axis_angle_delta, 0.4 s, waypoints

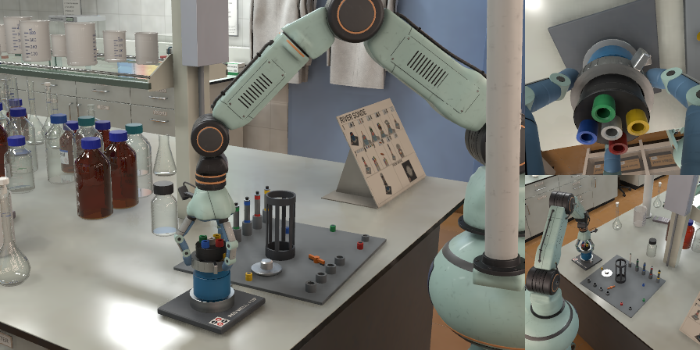R 464 301 917, 1 -1 -100, -70 -72 0, 74, tips 0 -45 147, 39 23 147, -39 22 146. Base. Camera -303 1311 1446, 52 -81 -27, -84 -54 1

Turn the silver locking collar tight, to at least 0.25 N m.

position: 0.0 0.0 2.6; rotation: -0.01 0.01 1.00 16.7; gripper: 9.0; thumb: 0.0 -0.7 0.0; index: 0.7 0.4 0.0; middle: -0.7 0.4 0.0
base: 0.0 0.0 0.0
